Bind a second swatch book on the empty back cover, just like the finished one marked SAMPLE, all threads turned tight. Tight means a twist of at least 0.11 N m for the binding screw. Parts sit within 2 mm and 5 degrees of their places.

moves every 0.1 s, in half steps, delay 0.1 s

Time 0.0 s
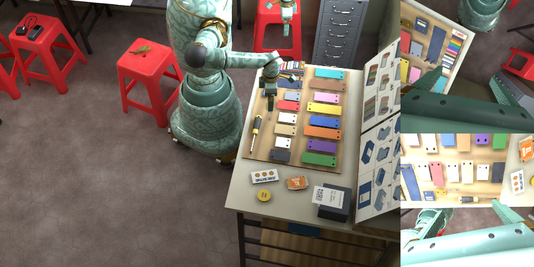C554 R534871553499600501497501400110e465794546 L561868658500600500503500600110e556804730

hold
L498500501 B500499499
B500495497
B500489494
B500484491
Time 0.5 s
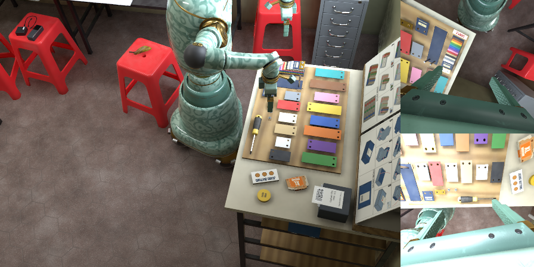C554 R533871550499600500496500400110e464794544 L561868655500600500504500600110e556804726

R498500496 B500480487
B500474484
B500470482
B500466480
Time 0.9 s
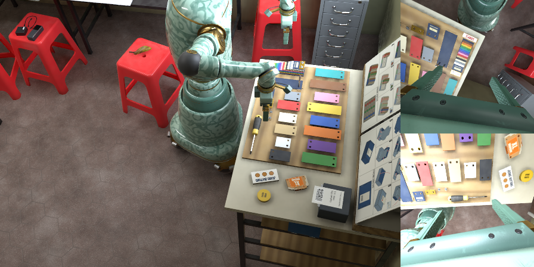C554 R528871538499600500492500400110e460794537 L560868642500600500508500600110e558805716

B500461477
B500458475
B500454472
L499498498 B499452470
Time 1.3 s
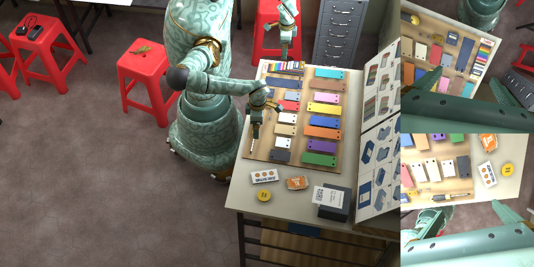C554 R515871513499600501484500401110e446794515 L556868614500600500517500599110e560804685

B499450470
B500448469
B500446468
B499446468
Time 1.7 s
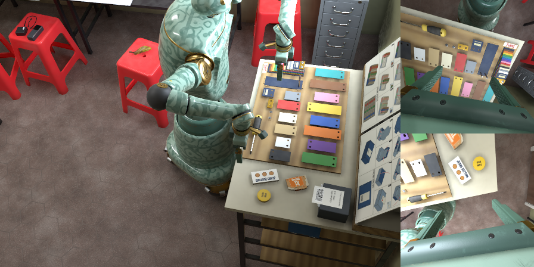C554 R498871485499600501474501403110e430794495 L549868582500600500526500597110e559804653

B499446467
B499446467
B499447468
B500448469
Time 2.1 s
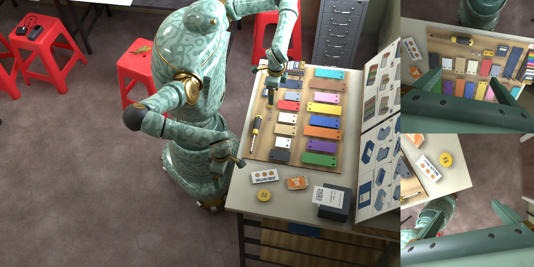C554 R478871459500600501465501406110e410794475 L537868550500600500535500594110e555804620

B500449470
B499453472
B499455473
B500458474
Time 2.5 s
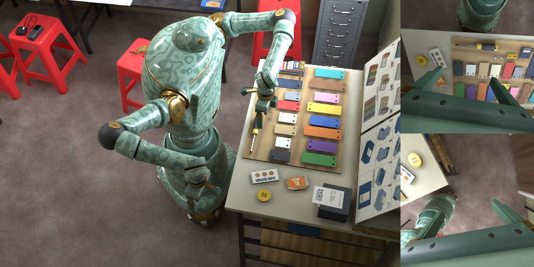C554 R457871437500600501457501410110e392794459 L525868523500600500543500590110e548804591

B500462477
B500465479
B500470482
R499498503 B500475485
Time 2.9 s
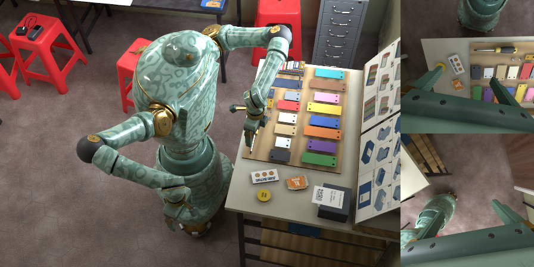C554 R441871422500600501451501413110e378794449 L514868503500600500549500587110e542804570

B500479487
B500485491
B500490494
B500495497
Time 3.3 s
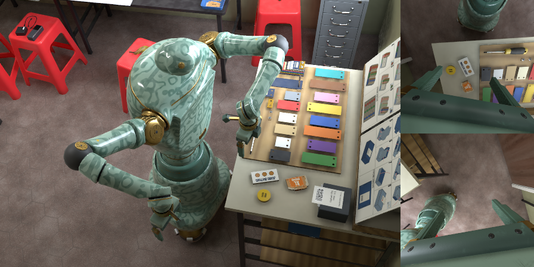C554 R434871416500600501449501414110e371794444 L509868495500600500552500586110e539804560

hold
hold
hold
hold
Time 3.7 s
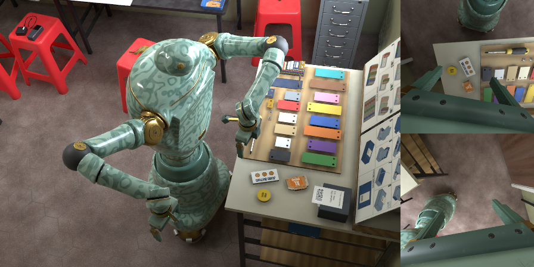C554 R433871416500600501448501414110e370794444 L509868494500600500552500586110e539804560

hold
L498500501
L494500501498500505500
L489498501497498511500e505498509
L485498501496498514500e504494512
L478496501494498519500e507498512
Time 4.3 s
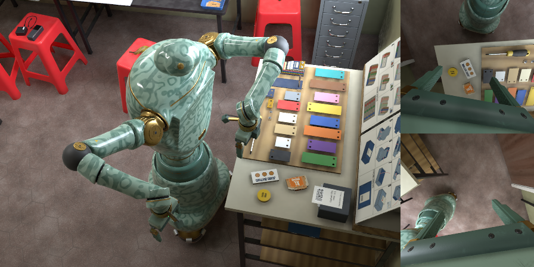C554 R433871416500600501448501414110e370794444 L507867494495600498551504586110e539804561

L473494501493494524500e512504518
L470490498490492528500e512500523
L466486496490490532500e511500521
L464476492488488538500e513498529
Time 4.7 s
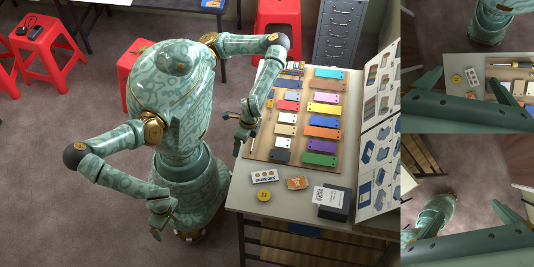C554 R433871416500600501448501414110e370794444 L502867494480598493546516587110e541804564

L460470489486484542500e515500533
L464464483483478545500e515502533
L470450478483472548500e515500537
L477440474482468551500e516504539
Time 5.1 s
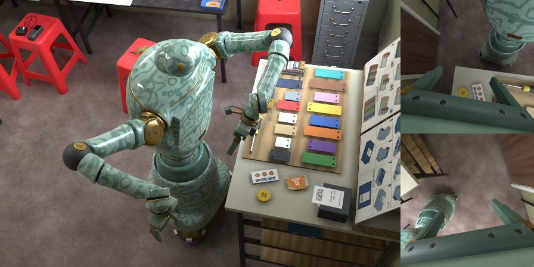C554 R433871416500600501448501414110e370794444 L493859491450583476523539589110e545804573

L488432468481462553500e516504543
L504426461483454557500e516504546
L525420457483446557500e517510548
L548420458485440556500e516512551
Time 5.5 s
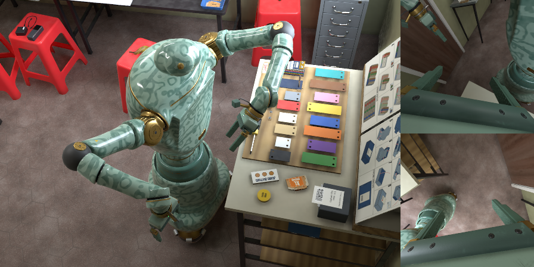C554 R433871416500600501448501414110e370794444 L492844483434555448477551583110e548805582

L572426461487436557500e513508554
L598436466492432557500e511508555
L619452477495428555500e509508554
L636472491501424554500
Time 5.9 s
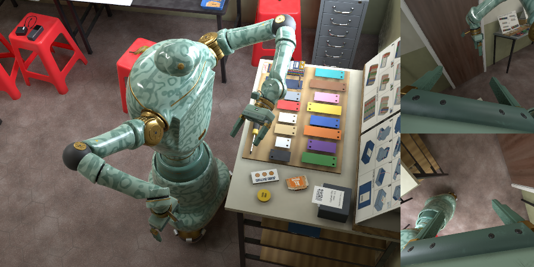C554 R433871416500600501448501414110e370794444 L509829475452524416424536554110e550806593

L648496509508420553500
L649518529513422550500e504514554
L646540549519422549500e501512554
L633564570525426548500e500514555
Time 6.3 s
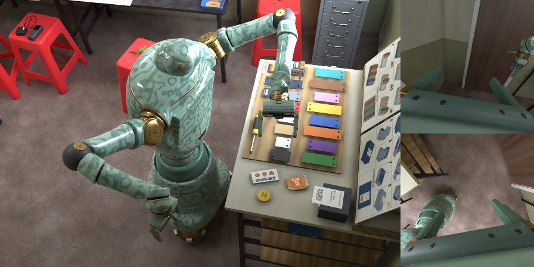C554 R433871416500600501448501414110e370794444 L541830479498521402400498502110e551808605

L618580589531428545500e497512549
L597592605535432545500e494508548
L571596616540438545500e494512548
L546598625541446544500e491510543
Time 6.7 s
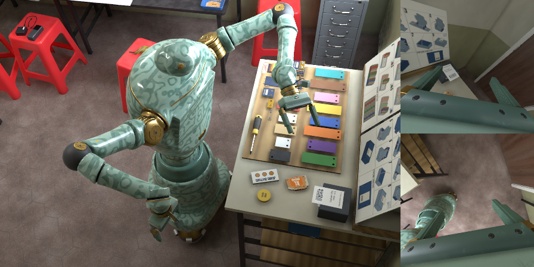C554 R433871416500600501448501414110e370794444 L565848499534548419419471449110e550812616

L522596626542452541500e490508541
L501586624543460538500e490508537
L482578623543466538500e491512534
L469568616542472536500e491512534
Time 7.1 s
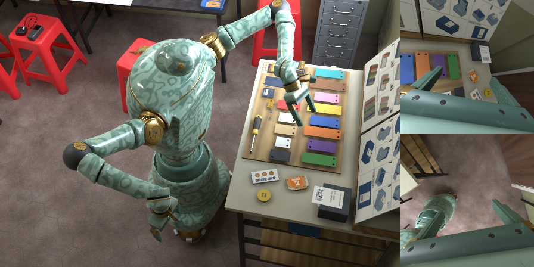C554 R433871416500600501448501414110e370794444 L568868526536579451450471418110e547815626

L462554607540478533500e492510527
L455544599538482532500e492508523
L455532585531488529500e491508525
L456524575528492526500e492508523
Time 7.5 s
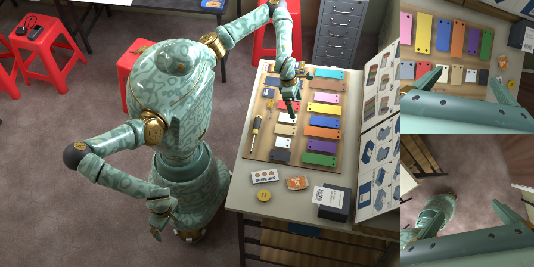C554 R433871416500600501448501414110e370794444 L559879548520596479470485406110e545817632

L460518565526494523500e494506514
L465512553522496520500e496504509
L470508541516496517500e496506509
L478504530511498512500
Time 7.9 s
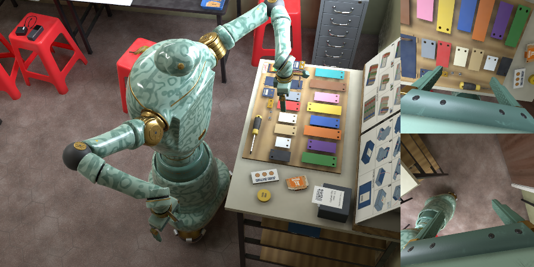C554 R433871416500600501448501414110e370794444 L551883561505600495475496403110e544819636

L484502522509500509500
L492500511
hold
hold
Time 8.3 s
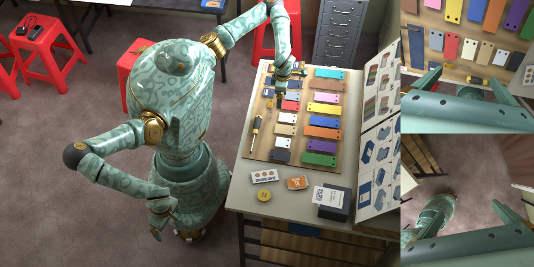C554 R433871416500600501448501414110e370794444 L548883565500600500476500403110e543819636

L514502509500500500460
L530506518500500500460
L554512533500500500460
L573516543500500500482
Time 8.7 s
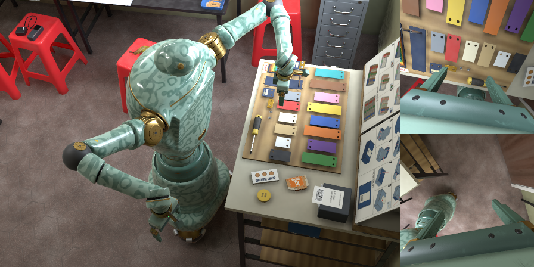C554 R433871416500600501448501414110e370794444 L553884567500600500475500403070e542821639

L585520550
L588520550
L592520553
L592520553
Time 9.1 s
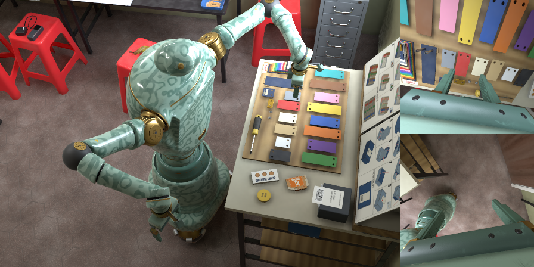C554 R433871416500600501448501414110e370794444 L571889578499600500476500403056e540826643

L591520551502500499500
L591520551e510502485
L591520551
L591520551
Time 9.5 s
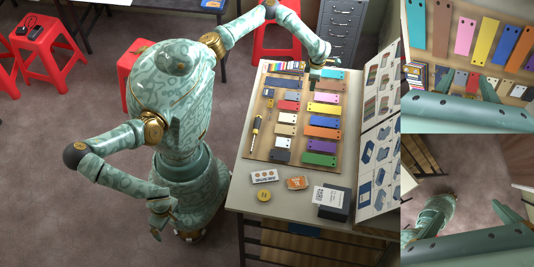C554 R433871416500600501448501414110e370794444 L591893590499600500476500403056e543828640

L591520551
L589524552
L578534544
L564546534
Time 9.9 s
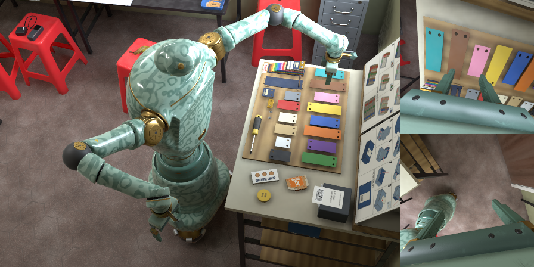C554 R433871416500600501448501414110e370794444 L610899601498600500476500403056e548832631

L544554524
L525554514
L512542505
L504528500
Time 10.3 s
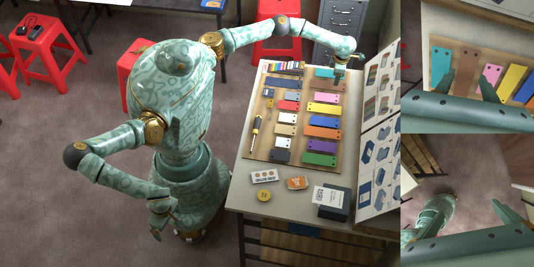C554 R433871416500600501448501414110e370794444 L618910606499600500476500403056e551839624

L502516499
L500508500e502498495
hold
hold
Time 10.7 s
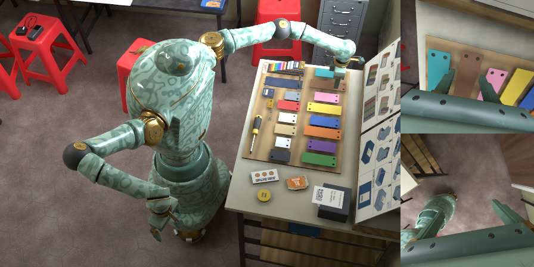C554 R433871416500600501448501414110e370794444 L619913606499600501476500403056e551839623

L500500500
hold
hold
hold
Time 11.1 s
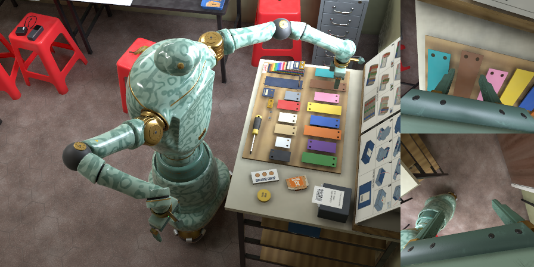C554 R433871416500600501448501414110e370794444 L619913606500600501476501403056e551839622

hold
L501508497500502500500
L501518497
L501518497
L500514500
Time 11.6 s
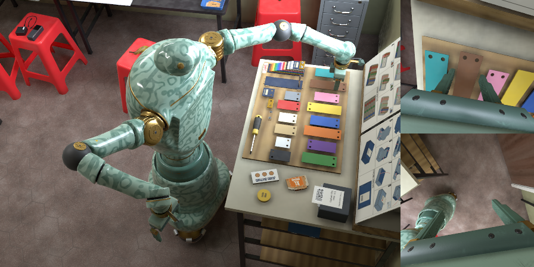C554 R433871416500600501448501414110e370794444 L619916605499600501475501403056e552841621

L500512500
L500512500
L500510500
L500506500
